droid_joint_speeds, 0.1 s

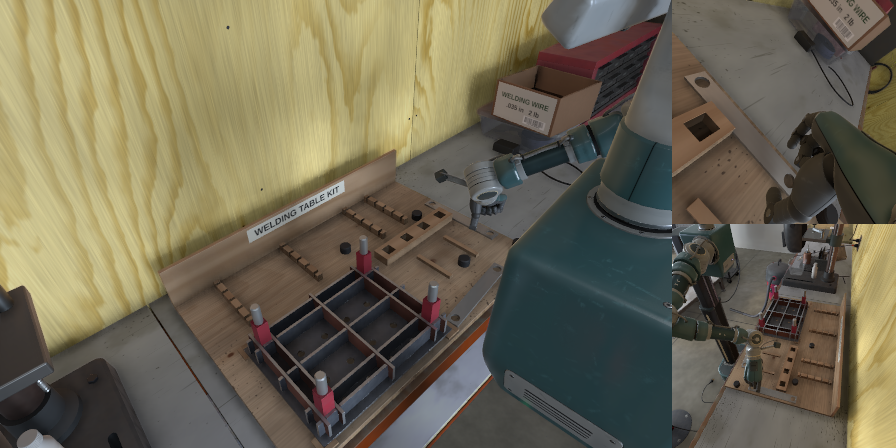R joints 55 81 -90 108 35 -76 123, 402 -483 54, 1 -3 -100, 23 -97 3, 33, tips 16 12 114, 16 77 109, 6 44 75, -10 40 66, -22 39 60. Torso joints 796. Base. Camera 25 371 749, 58 -53 -62, -70 -71 -6

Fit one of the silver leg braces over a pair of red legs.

[0.13, -0.45, 0.17, -0.74, 0.49, -0.24, 0.02, 0.71, -0.004, -0.021, 0.010, -0.004, -0.026, 0.005, 0.000, 0.000, 0.000, 0.000, 0.000, 0.000, 0.000, 0.000, 0.000, 0.003, 0.000, 0.000, 0.00]
